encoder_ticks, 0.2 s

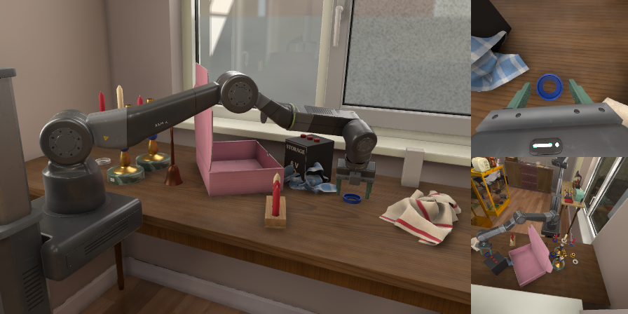R joints 52 83 15 22 70 116, 579 -630 886, 40 5 -91, 12 -99 0, 77. Torso joints 535. Base. Camera -624 -757 1373, 87 39 -31, 41 -91 2
2636,2992,2223,2294,2843,3367,77,535,0,0,2048

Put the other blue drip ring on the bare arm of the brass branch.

2635,2997,2226,2296,2834,3364,77,535,0,0,2048
